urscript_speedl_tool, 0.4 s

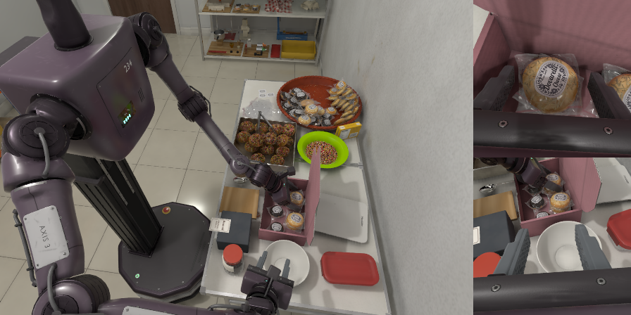R 80 732 258, 31 52 80, 93 0 -36, 50. L 201 924 564, 68 73 0, 0 0 -100, 82. Base. Camera 971, -2 77 64, 100 3 0

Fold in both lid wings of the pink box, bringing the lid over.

speedl(in_tool([0.003, 0.001, 0.006, 0.00, -0.08, 0.01]), a=5) # right
rq_move(140) # right
speedl(in_tool([0.009, 0.000, -0.016, 0.00, 0.00, 0.00]), a=5) # left
rq_move(65) # left
set_base([0.000, 0.000, 0.000])
